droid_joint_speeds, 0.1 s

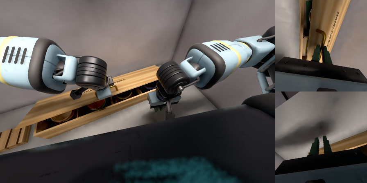R joints 115 41 -102 139 -92 82 -83, 302 -147 150, -1 0 -100, 0 100 0, 15. L joints 124 25 -105 124 70 -85 23, 436 84 191, 45 9 -89, 87 18 46, 10. Torso joints 464. Base. Head -12 55. Camera 147 -15 550, 56 -11 -82, -20 -98 0

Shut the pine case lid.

[0.00, 0.00, 0.00, 0.00, 0.00, 0.00, 0.00, 0.87, -0.12, -0.05, -0.08, 0.08, -0.17, -0.01, 0.18, 1.00, 0.000, 0.000, 0.000, 0.00, 0.00, 0.00]
